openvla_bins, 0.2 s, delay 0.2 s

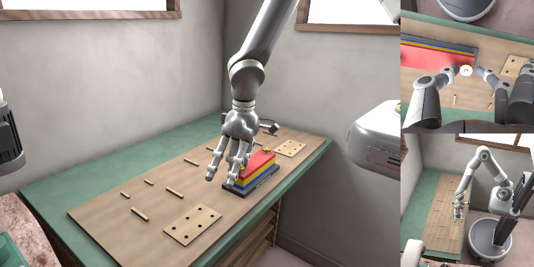R 118 94 816, 0 92 40, -56 33 -76, 35, tips 0 -30 176, 30 122 159, 0 28 178, -30 125 157. Base. Camera 516, 0 -92 -40

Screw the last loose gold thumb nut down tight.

128 128 128 128 57 97 55 128 130 129 128 128 128 128 126 128 128 128 128 128 128 128
